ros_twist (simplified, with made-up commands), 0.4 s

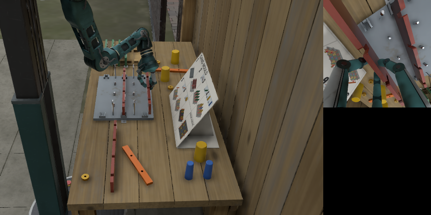R 374 196 133, 0 3 -100, -50 87 2, 27, tips 0 -27 152, 9 5 154, -24 14 153. Base. Camera 280 -1291 1054, 9 81 -58, 100 -8 5

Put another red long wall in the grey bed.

twist: {linear: {x: -0.036, y: 0.181, z: -0.081}, angular: {x: 0.00, y: 0.00, z: 0.00}}
gripper: {position: 0.012}
thumb: {thumb_x: 0.000, thumb_y: 0.000, thumb_z: 0.000}
index: {index_x: 0.000, index_y: 0.000, index_z: 0.000}
middle: {middle_x: 0.000, middle_y: 0.000, middle_z: 0.000}
cmd_vel: {linear: {x: 0.000, y: 0.000}, angular: {z: 0.000}}
